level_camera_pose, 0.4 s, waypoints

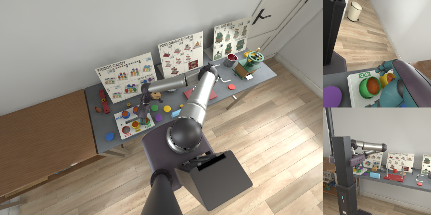R -112 819 305, 0 100 0, -33 0 -94, 81, tips 15 -2 124, 24 94 125, 6 94 125, -10 41 60, -22 39 54. Base. Camera 904, 0 90 43, 100 0 0
R472705326500600500467500406081t500500500i500500500m500500500r500500500l500500500 B500500500

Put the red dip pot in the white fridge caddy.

R492701348500600500427500432083i500501500m500501500r500499506l500501504
